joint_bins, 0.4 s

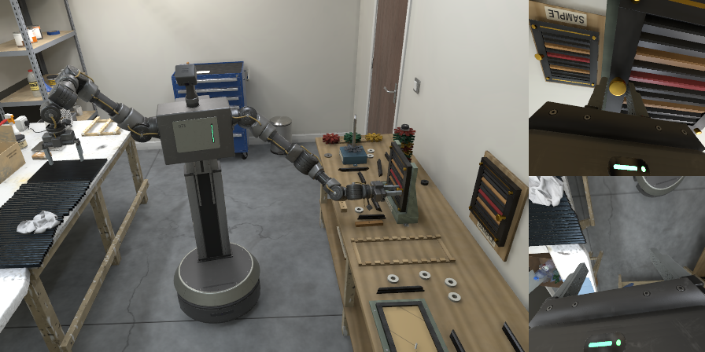R joints -5 140 7 97 -81 49 107, 378 -537 1279, 0 0 -100, 0 100 0, 110. L joints 29 47 -24 37 48 -33 49, 481 910 959, 17 98 0, -98 17 7, 33. Torso joints 767. Base. Camera 1985 33 2001, -86 13 -49, 18 98 -5

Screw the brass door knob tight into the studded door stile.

128 128 128 128 128 128 128 255 128 130 120 128 127 123 112 1 128 128 128 128
